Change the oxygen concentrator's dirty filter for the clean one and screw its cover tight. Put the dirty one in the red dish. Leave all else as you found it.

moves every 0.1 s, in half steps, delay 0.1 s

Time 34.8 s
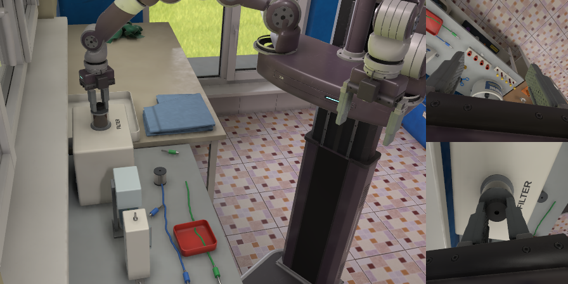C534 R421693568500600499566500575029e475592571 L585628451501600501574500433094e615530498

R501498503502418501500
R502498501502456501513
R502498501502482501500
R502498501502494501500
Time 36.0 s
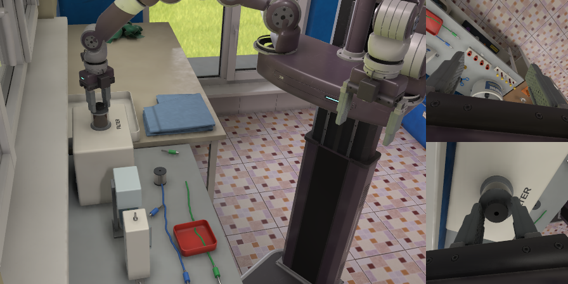C534 R421693568500600500583500555042e476592571 L585628451501600501574500433094e615530498

R503496499500624500500
R503498499499624502500
R504498500499624502500
R504496502500624500500
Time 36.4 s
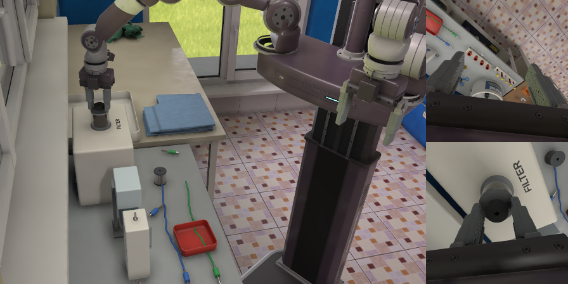C534 R421693568500600500595500470042e476592571 L585628451501600501574500433094e614530498

R502496501498624499500
R503498499497622501500
R503498499499622502500
R503496499500624500500
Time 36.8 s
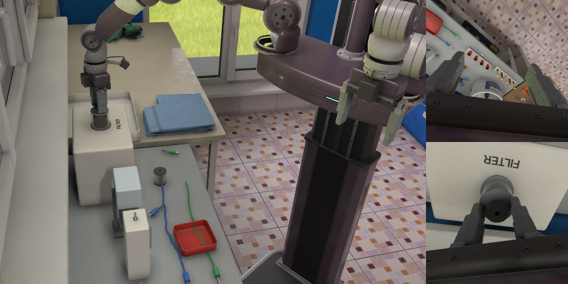C534 R421693568500600500537500407042e476592571 L585628451501600501574500433094e615530498

R503496499500624500500
R504498500499624502500
R504498502499622502500
R502496501497622501500
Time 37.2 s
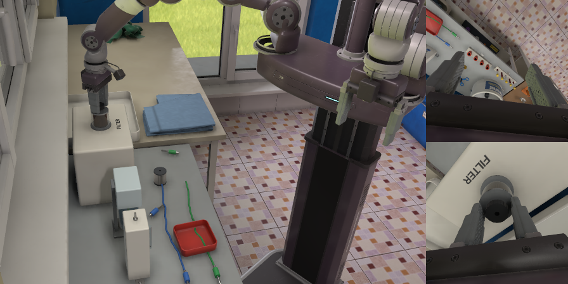C534 R421693568500600500451500413042e476592571 L585628451501600501574500433094e615530498

R502496501497624501500
R503498499500624500500
R504498500500624500500
R503498499499624502500
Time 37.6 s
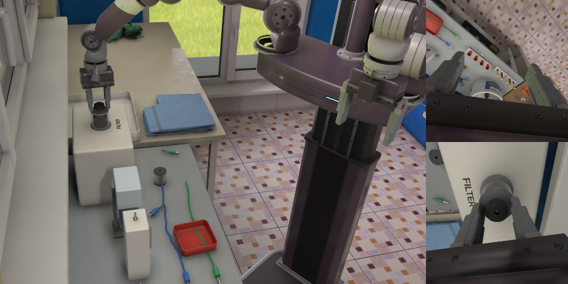C534 R421693568500600500401500484042e476592571 L585628451501600501574500433094e615530498

R503496499499624502500
R504496500499622502500
R504498502500622500500e496494500 Le500502500
R502498501500624500500
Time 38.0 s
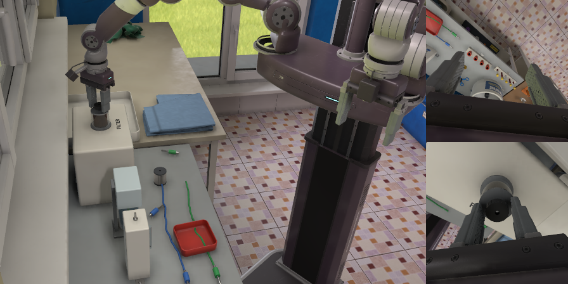C534 R421693568500600500425500566042e475591571 L585628451501600501574500433094e615530498

R503498499499616502484
R503498499499574502500
hold
R504496502500504500500
